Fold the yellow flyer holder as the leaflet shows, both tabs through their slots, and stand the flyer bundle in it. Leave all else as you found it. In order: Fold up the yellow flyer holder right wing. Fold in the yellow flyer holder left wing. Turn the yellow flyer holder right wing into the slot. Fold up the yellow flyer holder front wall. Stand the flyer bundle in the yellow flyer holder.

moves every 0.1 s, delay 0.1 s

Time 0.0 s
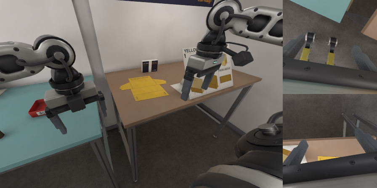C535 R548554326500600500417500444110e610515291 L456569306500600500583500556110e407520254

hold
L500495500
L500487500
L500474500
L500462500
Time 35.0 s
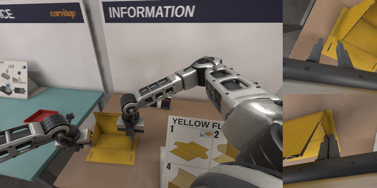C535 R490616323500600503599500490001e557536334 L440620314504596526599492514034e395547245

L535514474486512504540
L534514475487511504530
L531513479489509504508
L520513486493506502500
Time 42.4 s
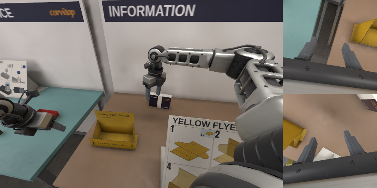C535 R519585366500600501574500567067e579529326 L413592319503591540600501492059e386533230

R520515541500481500503
R520515541500481500500
R520515541500481500500
R517514537501483500500
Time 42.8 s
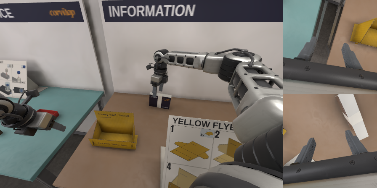C535 R528592384500600499552501585070e573532329 L413593319502591540600501492059e386533230

R514511531501486500500
R510507522501490500500
R505505514501493500503
R502502507
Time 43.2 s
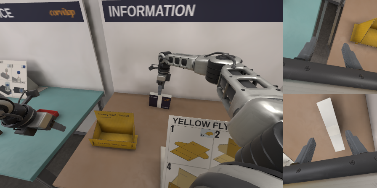C535 R534596396500600500535500594070e566534332 L413593319503591540600501492059e386533230

R500501502
hold
hold
hold
hold
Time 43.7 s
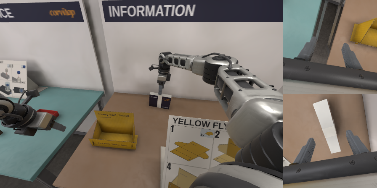C535 R535597397500600500534500594073e565534332 L413593319503591540600501492059e386533230

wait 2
R500499500
hold
R501500499
hold
R500500500
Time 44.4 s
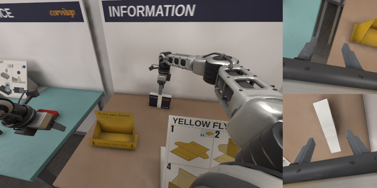C535 R535597397500600500534500594073e566534332 L413593319503591540600501492059e386533230

hold
R500503500
R500507500500499500500
R500513500500498500500
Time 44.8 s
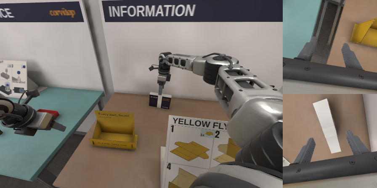C535 R535598397500600500533500594073e566535332 L413593319503591540600501492059e386533230

R499517500500497500500
R500519500
R500518500500498500500
R499514499500498500500
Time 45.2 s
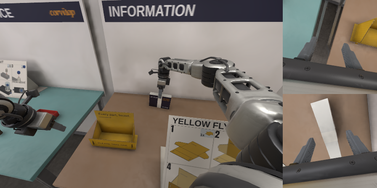C535 R535606397500600500530500595073e565538332 L413593319503591540600501492059e386533230

R499509500500498500500
R500505500
hold
hold
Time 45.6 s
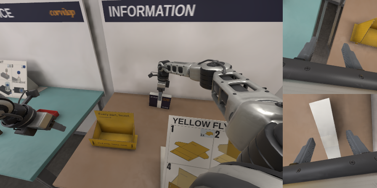C535 R535609397500600500528500596073e564539332 L413593319503591540600501492059e386533230

R500499500500500500460
R500499500500500500460
R500500500500500500460
R500500500500500500467
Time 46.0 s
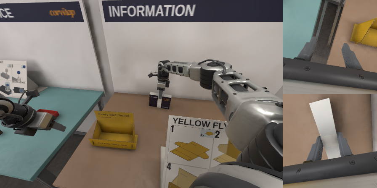C535 R535608397500600500528500596032e564539332 L413593319503591540600501492059e386533230

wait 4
R500496500
R500492500
R499483499 L500500500
R497476496e505486499 Le500501500
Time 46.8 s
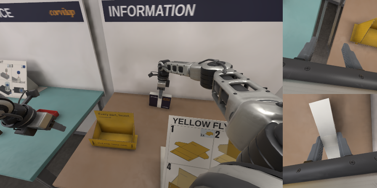C535 R535606396500600500528500596032e565538332 L413593319503592540600501492059e386533230

R492470491
R488469484
R481470476500499500500
R476472469500498500500
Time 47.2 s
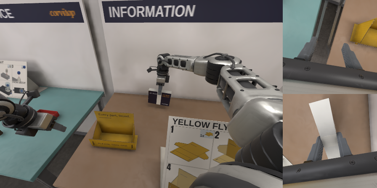C535 R531597392500600500528500596032e568533331 L413593319503592540600501492059e386534230

R472473465500498500500
R472474464500498500500
R472474464499498500500
R472474463499498501500e500488498
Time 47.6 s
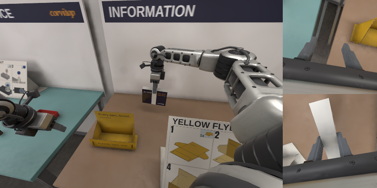C535 R520585378500600501525499597032e573529329 L413593319503592540600501492059e386534230

R470474463500498501500e496487499 Le499498500
R471474463500498500500e492488501
R471474463499498500500e489488502
R471474464499498500500e486487502
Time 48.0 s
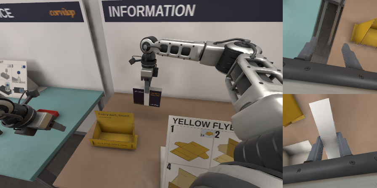C535 R508574362500600501522499597032e572523329 L412593319502591540600501492059e386533230

R471474464500498500500e484486502
R471474463500498500500e481486502
R472475463500498500500e480484501
R472477464500498500500e478484500
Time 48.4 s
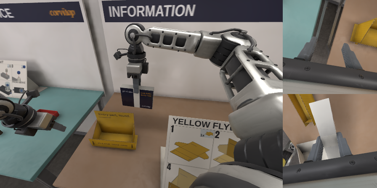C535 R495563346500600500520500598032e565518330 L413593319503592540600501492059e386533230

R472485468500498501500e477487500
R473496471500498501500
R475510475500497500500
R476522478
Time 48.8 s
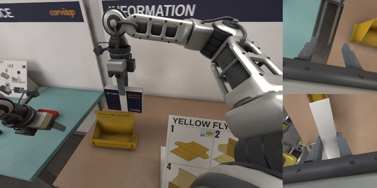C535 R482558331500600500516500599032e552512330 L413593319503592540600501492059e386533230

R477531482499497500500
R478535484500497500500
R480533485500498500500
R483527487500498500500
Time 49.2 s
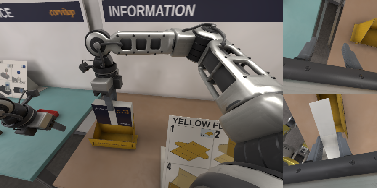C535 R472572323500600500512500599032e542517332 L413593319503592540600501492059e386533230

R488518491
R493511495500499501500
R497505498
hold
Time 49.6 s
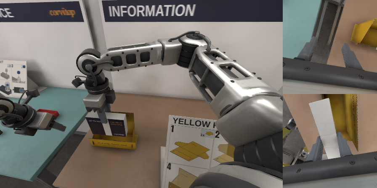C535 R467580320500600500510500599032e538520332 L413593319503591540600501492059e386533230

hold
hold
R501502505
R501508510
R501518512
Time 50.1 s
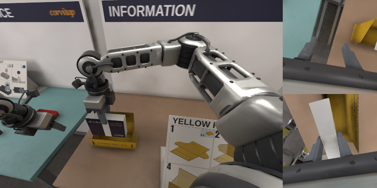C535 R467580320500600500510500599032e538520332 L413593319503591540600501492059e386533230

R501525512e500510502
R501530508e498512502
R501532503e498514502
R500533500e495514501
